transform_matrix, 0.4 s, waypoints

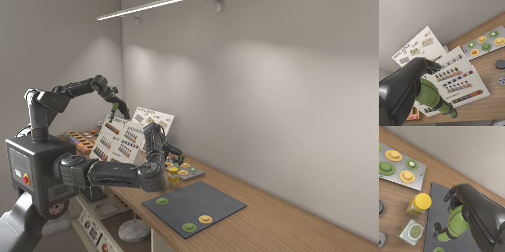R 462 -361 128, 1 0 -100, 85 -52 1, 36, tips 15 12 112, 15 81 113, 6 44 74, -10 41 65, -21 39 59. L 427 -12 317, 0 0 -100, -100 0 0, 96, tips 15 12 123, 21 -106 124, 4 -106 125, -13 -107 122, -28 -104 102. Base. Camera -457 -1135 645, 78 58 -25, 60 -80 3
right matrix: 0.520 0.854 0.011 0.462 0.854 -0.520 -0.001 -0.361 0.005 0.010 -1.000 0.128; gripper: 0.036; thumb: 0.015 0.012 0.112; index: 0.015 0.081 0.113; middle: 0.006 0.044 0.074; ring: -0.010 0.041 0.065; little: -0.021 0.039 0.059
left matrix: 0.001 -1.000 -0.002 0.427 -1.000 -0.001 0.000 -0.012 0.000 0.002 -1.000 0.317; gripper: 0.096; thumb: 0.015 0.012 0.123; index: 0.021 -0.106 0.124; middle: 0.004 -0.106 0.125; ring: -0.013 -0.107 0.122; little: -0.028 -0.104 0.102
base: 0.000 0.000 0.000

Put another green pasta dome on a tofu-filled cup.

right matrix: 0.520 0.854 0.009 0.377 0.854 -0.520 0.001 -0.393 0.006 0.007 -1.000 0.097; gripper: 0.035; thumb: 0.015 0.013 0.112; index: 0.016 0.081 0.113
left matrix: 0.001 -1.000 -0.002 0.426 -1.000 -0.001 -0.001 -0.012 0.001 0.002 -1.000 0.317
